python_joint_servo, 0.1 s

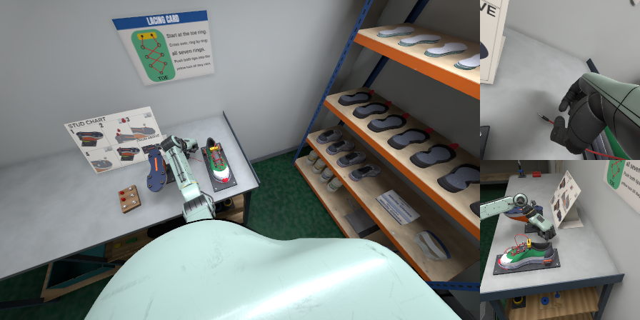R joints 0 32 68 -25 -73 44, 778 -60 39, 0 1 -100, 75 -66 0, 3, tips 22 40 129, 24 73 130, 8 52 90, -13 49 79. Torso joints 712. Base. Camera 94 -35 822, 51 -28 -81, -48 -88 0
arm.servo_j([-0.008, 0.566, 1.189, -0.429, -1.269, 0.763])
arm.gripper.move(0.003)
arm.move_thumb(0.022, 0.040, 0.129)
arm.move_index(0.024, 0.073, 0.130)
arm.move_middle(0.008, 0.052, 0.090)
arm.move_ring(-0.013, 0.049, 0.079)
torso.move(0.712)
base.move(0.000, 0.000, 0.000)

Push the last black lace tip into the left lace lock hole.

arm.servo_j([0.023, 0.540, 1.212, -0.335, -1.204, 0.645])
arm.move_middle(0.008, 0.053, 0.090)
arm.move_ring(-0.013, 0.049, 0.080)
